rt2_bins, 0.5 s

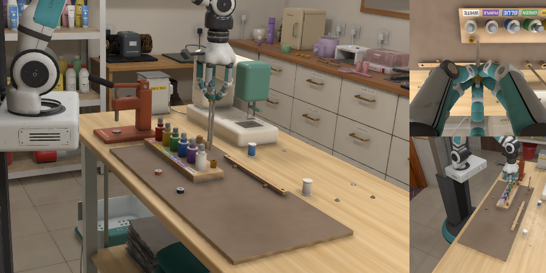R 539 26 1049, 0 1 -100, 60 80 0, 10, tips 0 -13 146, 12 -4 147, 8 11 146, -8 11 147, -12 -4 147. Camera 179 -1447 1410, 21 93 -31, 98 -21 5

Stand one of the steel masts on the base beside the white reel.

0 130 119 118 128 128 128 255 128 128 128 128 128 128 128 128 128 128 128 128 128 128 128
